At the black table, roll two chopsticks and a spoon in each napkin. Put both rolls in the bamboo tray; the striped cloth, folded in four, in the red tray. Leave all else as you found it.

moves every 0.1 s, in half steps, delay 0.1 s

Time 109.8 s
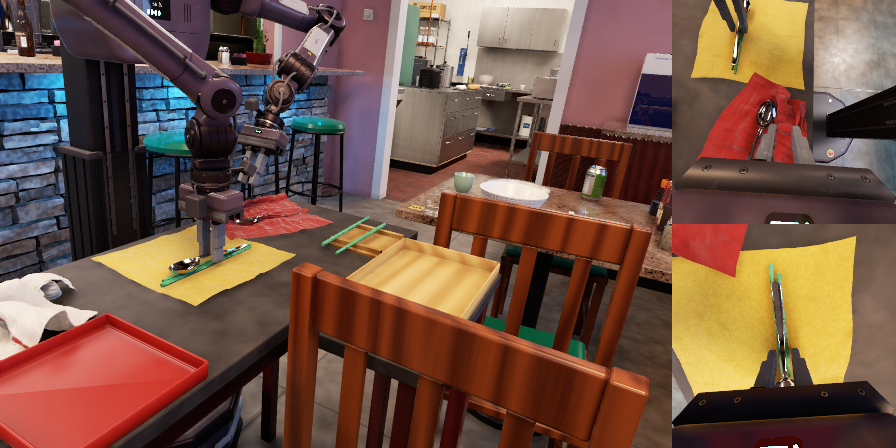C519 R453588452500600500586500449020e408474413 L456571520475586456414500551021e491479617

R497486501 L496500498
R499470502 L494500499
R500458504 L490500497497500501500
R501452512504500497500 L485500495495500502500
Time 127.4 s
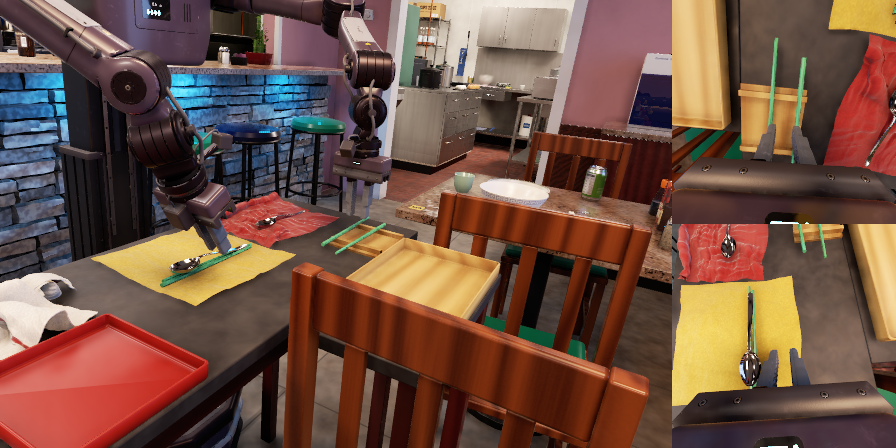C519 R461575435525587543586500450016e381471404 L519577495500600500412500548030e503475560

hold
hold
hold
hold
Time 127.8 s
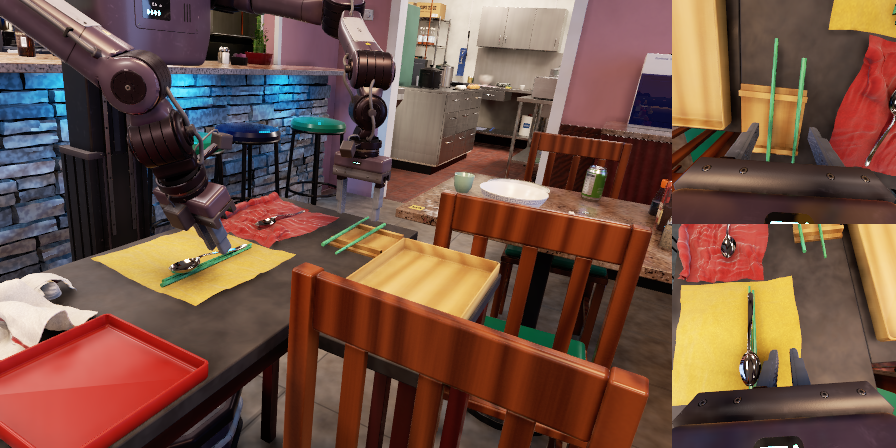C519 R461575435525587543586500450016e381471404 L519577495500600500412500548070e503475560

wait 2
L498502504
L498506504
L498514504
L498522504
L496530503
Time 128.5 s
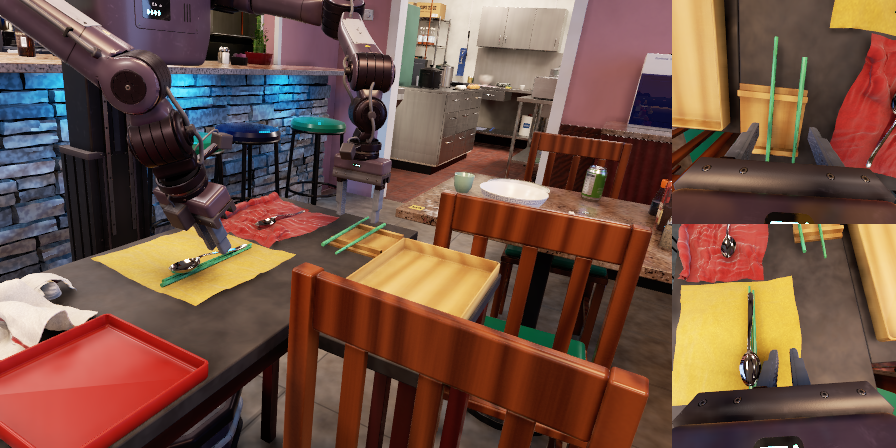C519 R461575435525587543586500450016e381471404 L519579495500600500412500548070e503476559

L496534503
L498532504
L500526504
L498516504499498502500
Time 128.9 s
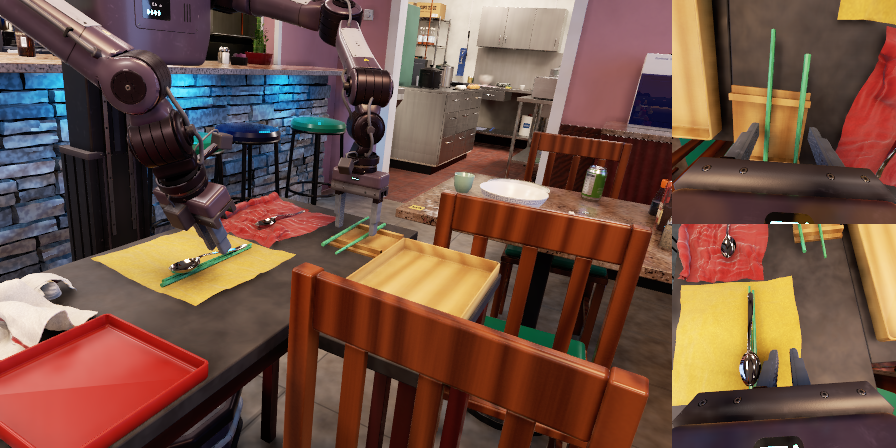C519 R461575435525587543586500449016e381471404 L519586495500600500412500548070e501480557

L499506502
hold
hold
L498498504500500500496
hold
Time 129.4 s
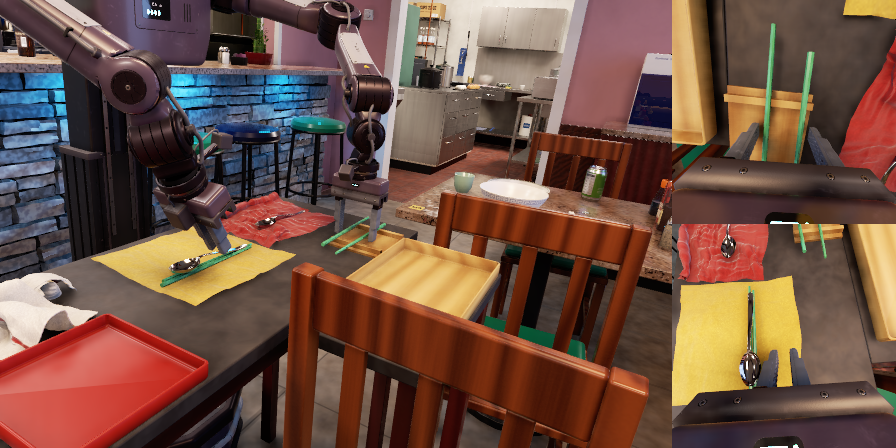C519 R461575435525587543586500450016e381471404 L519589495499600500412499548070e501481557

hold
L499498502498500499496
hold
L499498502500500500496
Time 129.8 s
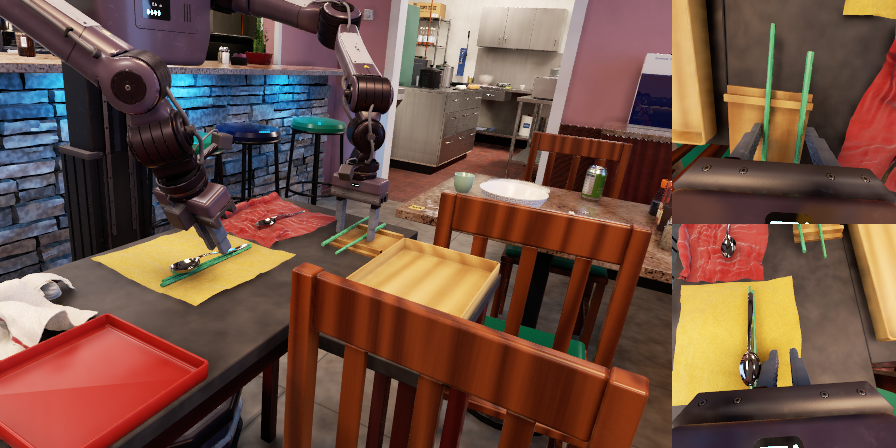C519 R461575435525587543586500449016e380471404 L519588495499600500412500548062e501481557

hold
L498500504500500500496
L498500504
L498498504500500500496
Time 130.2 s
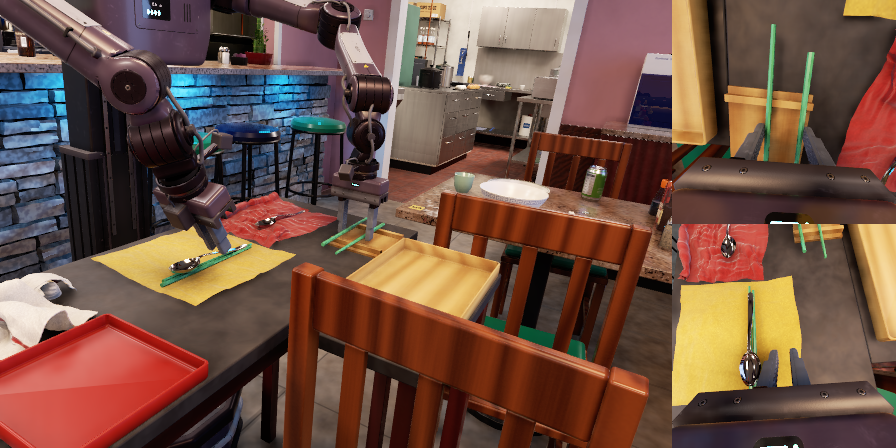C519 R461575435525587543586500449016e381471404 L519588495499600500412499548054e501481557

hold
L499498502500500500496
hold
L498500504500500500496
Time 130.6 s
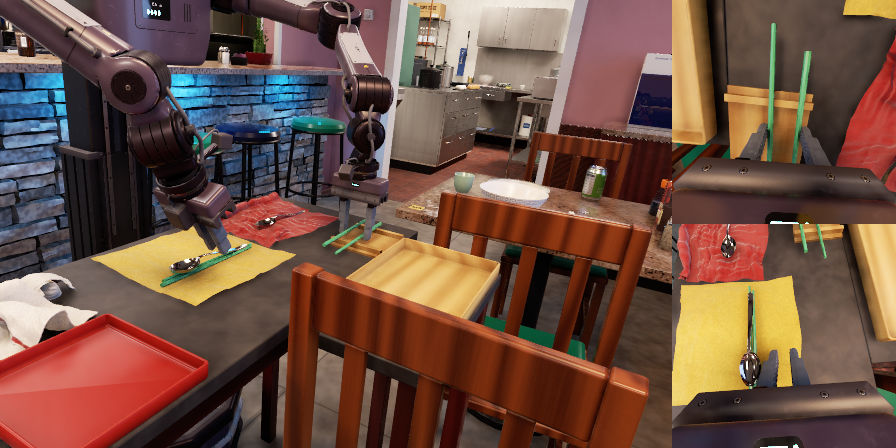C519 R461575435525587543586500450016e381471404 L519588495499600500412499548046e501481557

hold
L498498504500500500496
hold
L499498502498500499496
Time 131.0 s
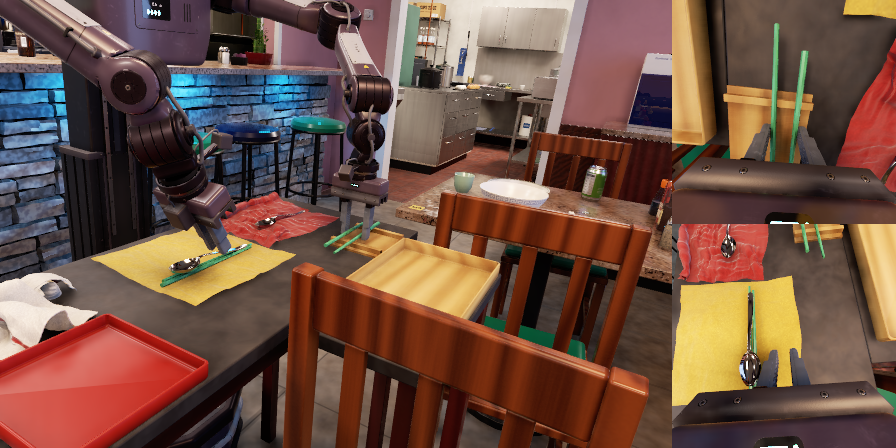C519 R461575435525587543586500450016e381471404 L519589495499600500412499548038e501481557

hold
L498498504500500500496
hold
L499498502500500500496
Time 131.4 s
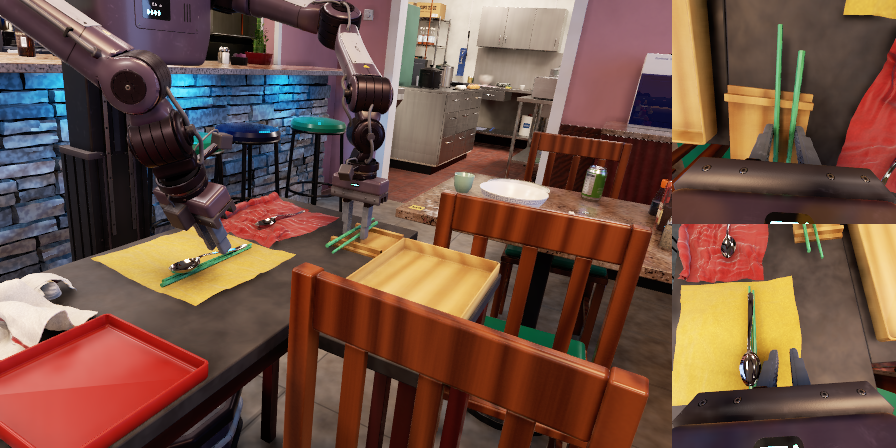C519 R461575435525587543586500450016e381471404 L519588495500600500412500548030e501481557

hold
L499500502500500500496
hold
L498498504500500500496
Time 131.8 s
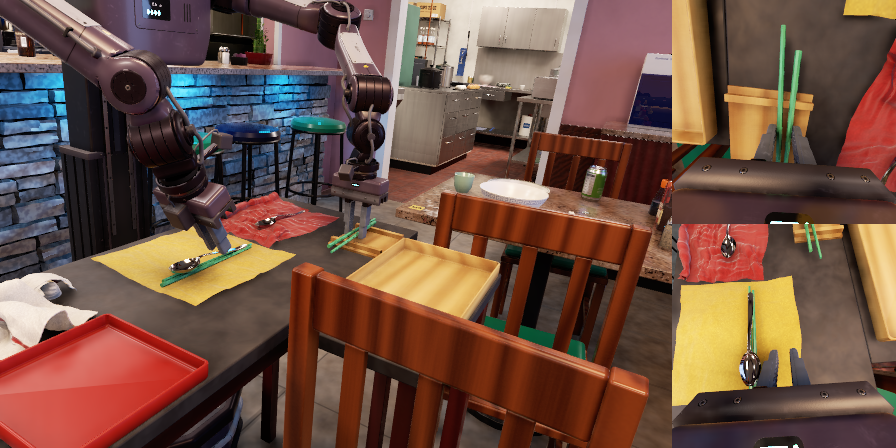C519 R461575435525587543586500450016e381471404 L519588495499600500412499548022e501481557

L498498504
L498498504500500500496
hold
L499498502498500499496
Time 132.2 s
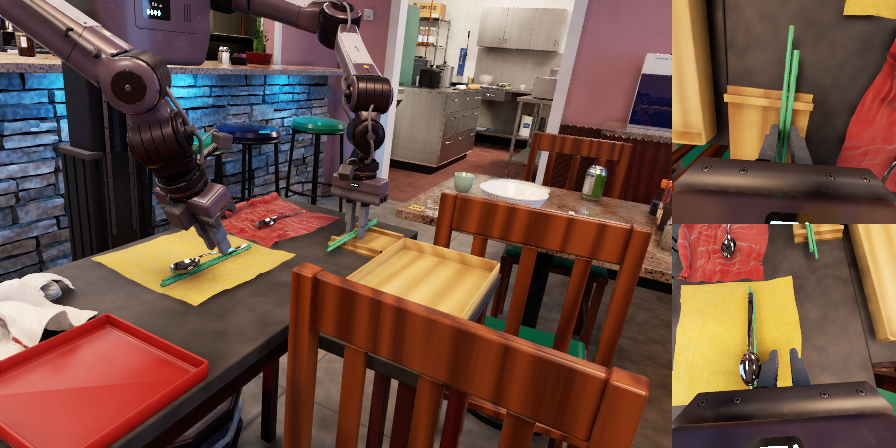C519 R461575435525587543586500450016e381471404 L519588495499600500412499548016e501481557

hold
L498498504500500500496
L498500504
hold
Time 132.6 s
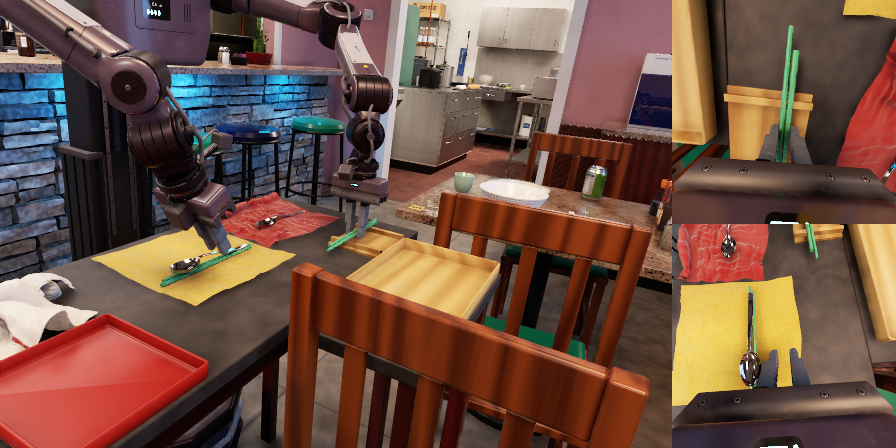C519 R461575435525587543586500450016e381471404 L519588495500600500412500548015e501481557

hold
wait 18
L499496502
L498490504
L496476504
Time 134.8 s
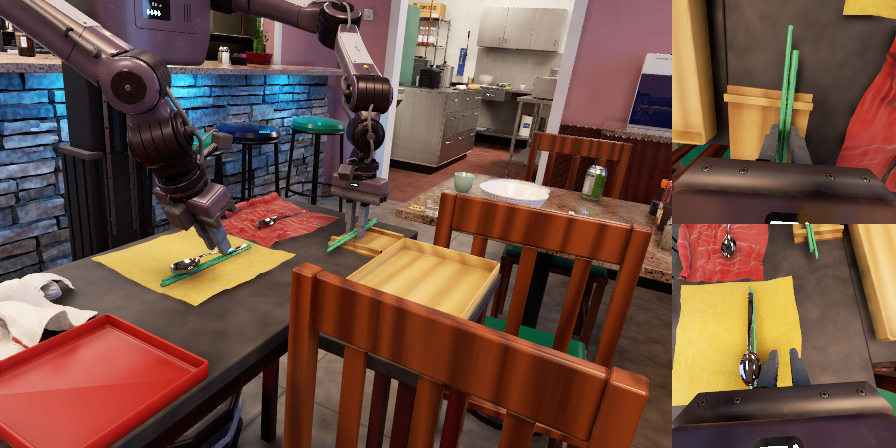C519 R461575435525587543586500450016e381471404 L519588495500600500412500548015e501481557

L490466506
L484464510
L474470516
L464482518
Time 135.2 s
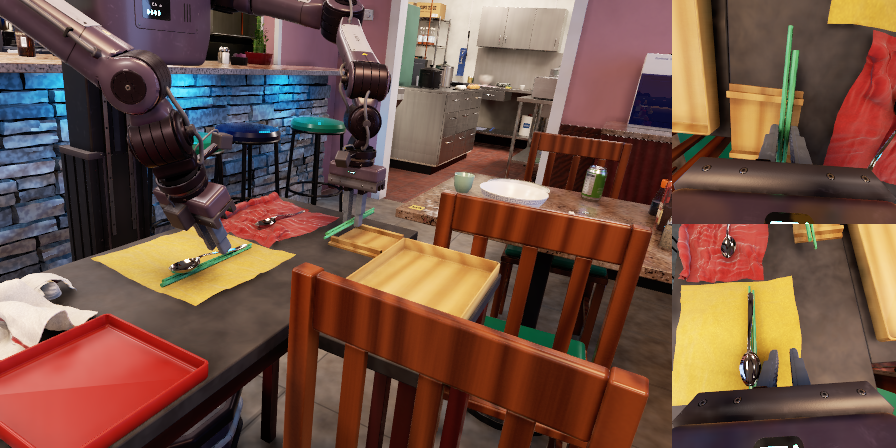C519 R461575435525587543586500450016e380471404 L516582496500600500412500548015e503478560

L459492520
L455498523
L451500523
L451502523500498500500
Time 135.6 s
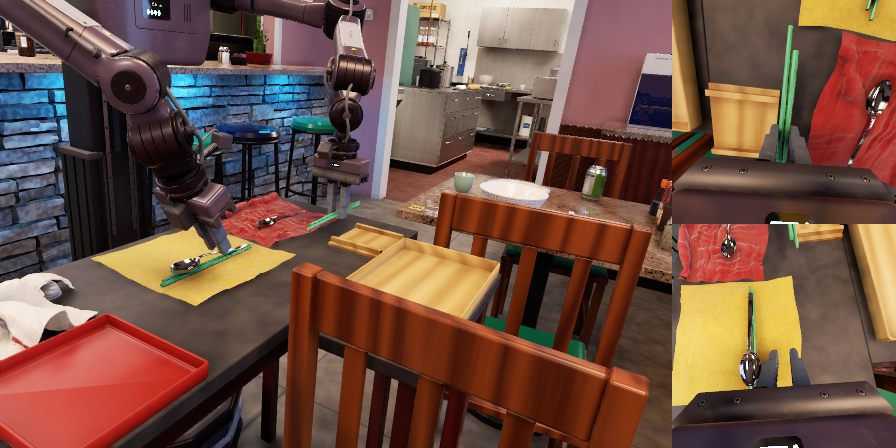C519 R461575435525587543586500449016e381471404 L507580501500600500412500548015e504477566

L452502521
L454502522
L451502523
L451502523
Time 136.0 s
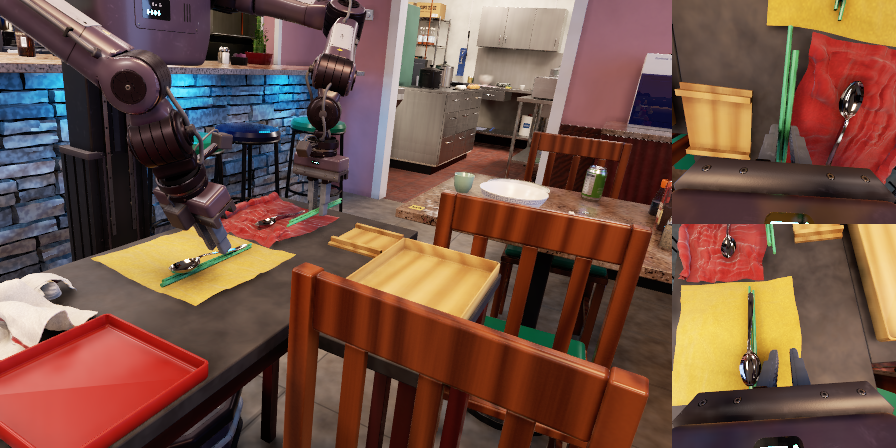C519 R461575435525587543586500450016e381471404 L497581505500600500412500547015e504478570

L454502522
L455506523
L456510521500498500500
L460518518
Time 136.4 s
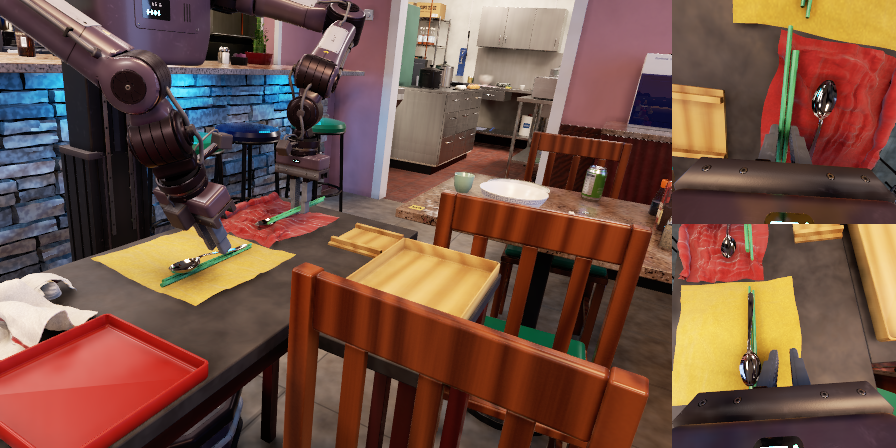C519 R461575435525587543586500450016e381471404 L485582510500600500411500546015e504480574

L468526515
L479532510
L490532506
L496522503
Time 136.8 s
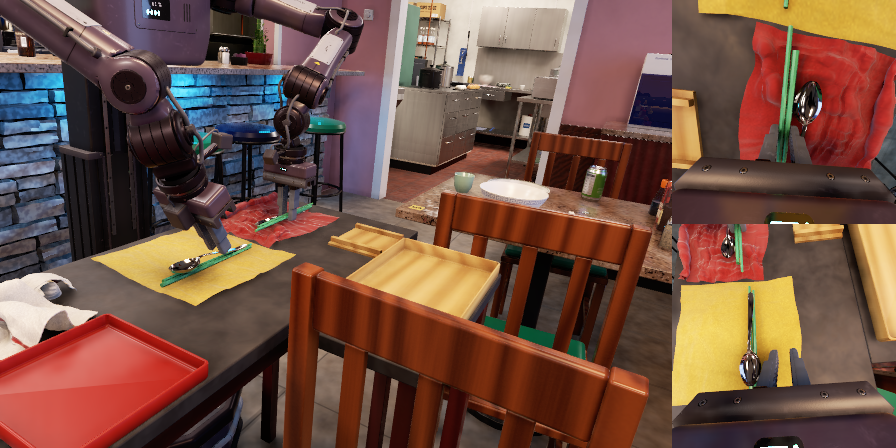C519 R461575435525587543586500449016e381471404 L481588512500600500411500546015e503484574

L498512504
hold
R498498504 L499500502
hold
hold
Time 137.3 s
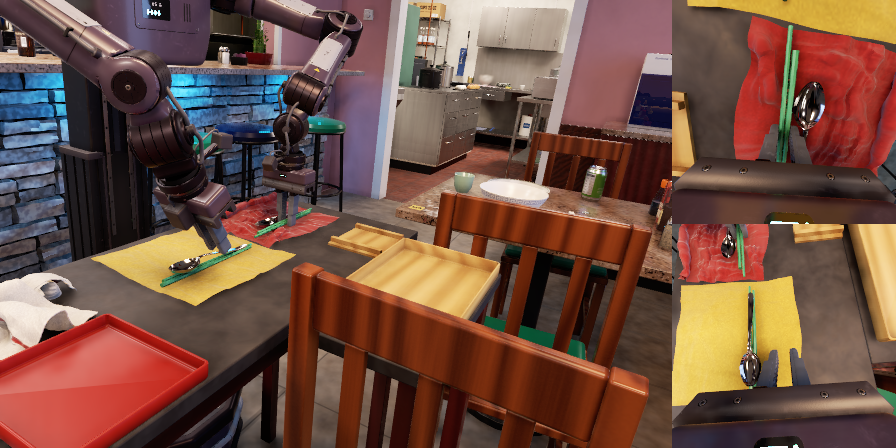C519 R461575435525587543586500450016e381471404 L481591512500600500411500546015e502485573

L499498502500500500510
L499498502500500500506
hold
hold
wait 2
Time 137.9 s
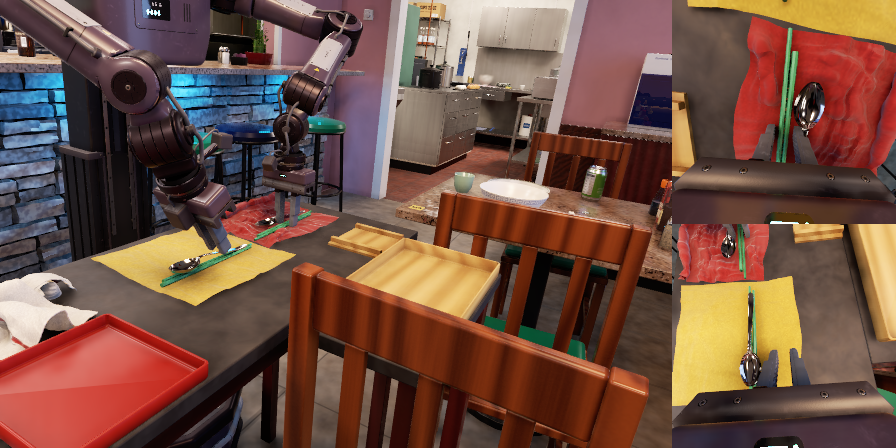C519 R461575435525587543586500450016e381471404 L481591512500600500411500546022e502485573

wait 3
R499498502500500500508 L499496502500500500503
L499488502
R498500499 L500474500
R497502496503500499500 L502462496498500499500
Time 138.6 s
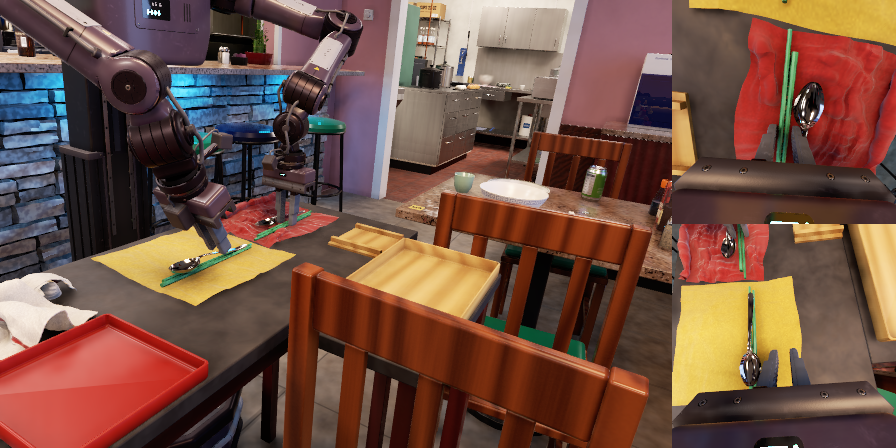C519 R461575435525587543586500449016e381471404 L481590512500600500411500546021e502485573

R496504494 L501458489497502501500
R495504491504500497500 L502460479494502504500
R495506488504500496500 L500472464488502507500
R494508486504500496500 L502486452479502510500
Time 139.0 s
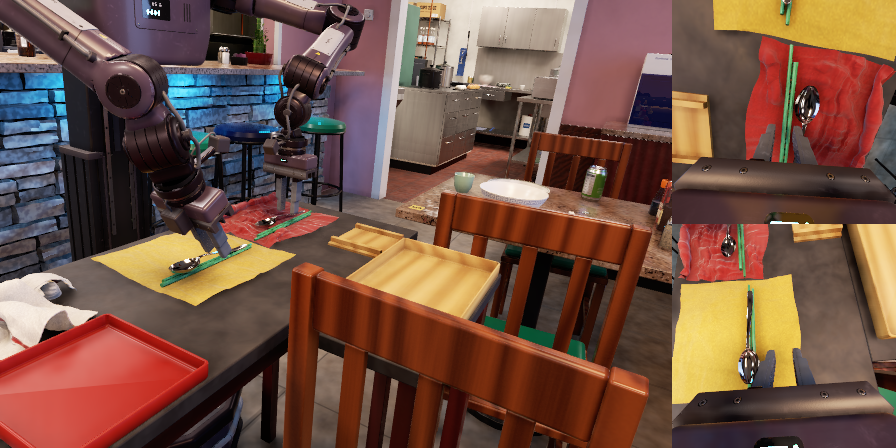C519 R460576433526585545586500450024e380471404 L481581509499600498412500547024e503481574

R494510486506500496500 L502496443476502513500e499502506
R495512484506500496500 L501498440476502513500
R495512484506500496500 L502498438475502514500
R496512485506500496500 L500498437473502514500
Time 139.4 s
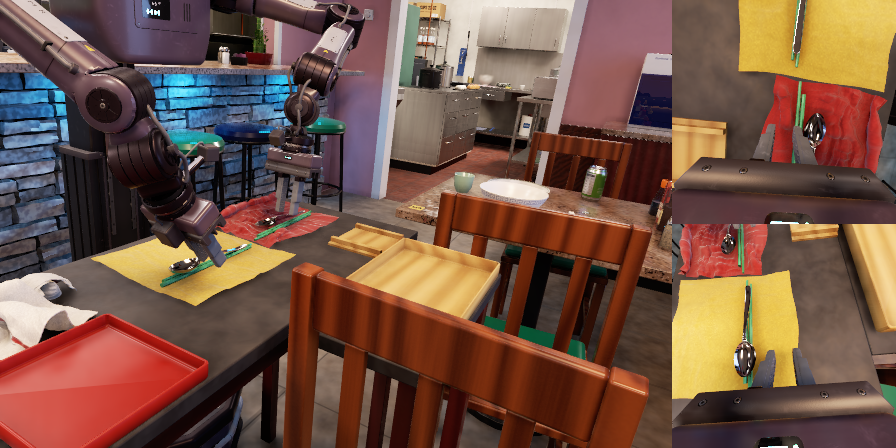C519 R459579429529582549586500449024e379473404 L481580497490598482412500548024e503481576

R495514487506500496500 L501498440473502514500
R495516488505500498500 L500498442473502514500
R496516489504500497500 L502500443474502512500
R498516490504500497500 L501504445476502513500
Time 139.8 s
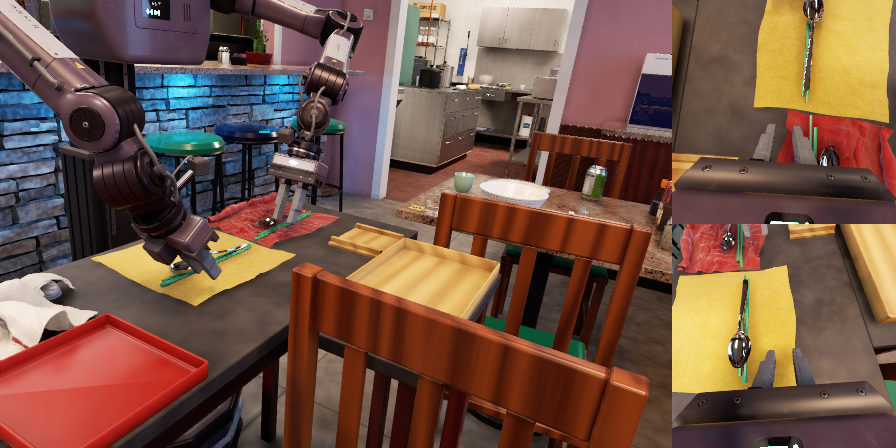C519 R458583425531579553586500450024e380475404 L482579482479591463413500550024e502485576

R497512492504500497500 L502514450479502512500
R498510495504500497500 L502522454482500509500
R497506496 L503526459485500508500
R498504499 L503524466486500506500
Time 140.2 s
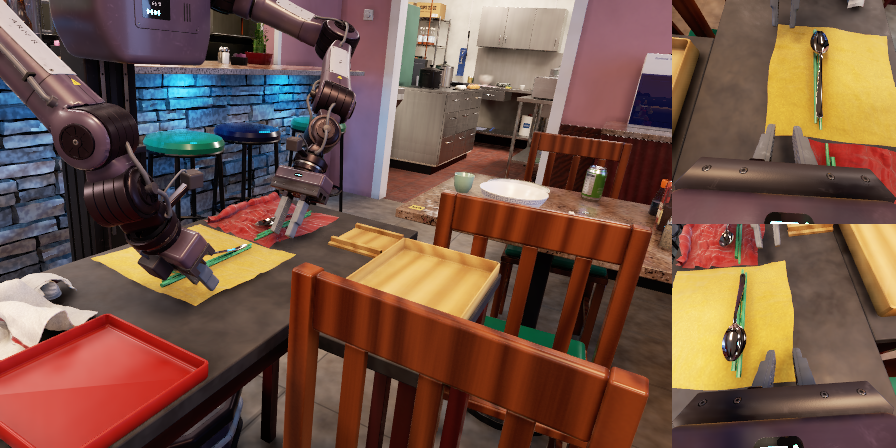C519 R458586423532577555586500450024e381478405 L482583470471582450414500551024e500491573

L503516481491500505500
R499500502 L500508491495500502500
L499502497497498501500
hold
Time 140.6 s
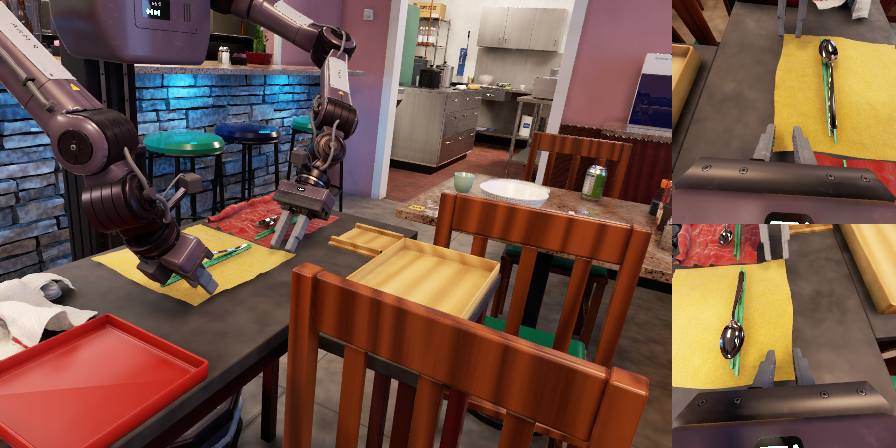C519 R458587422532577555586500450024e381478405 L483587465468577445414501551024e498495569

L501498503500500500500
hold
L498500504
R493504501501500498500 L496504507
